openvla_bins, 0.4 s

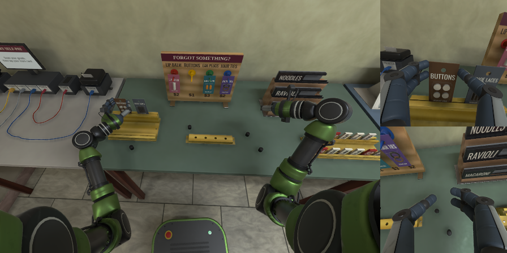R 344 -79 675, 3 -15 99, 100 3 -3, 26, tips 0 -22 145, 12 21 146, -12 21 146. L -337 -117 766, 5 -81 59, 100 4 -3, 53, tips 0 35 145, 12 -35 147, -12 -35 146. Base. Head -3 54. Camera 703, 0 -59 -81

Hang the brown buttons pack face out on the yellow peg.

128 128 128 128 128 128 54 128 128 128 128 128 128 128 128 128 133 125 118 124 129 129 77 128 128 128 128 128 128 128 128 128 128 128 128 128 128
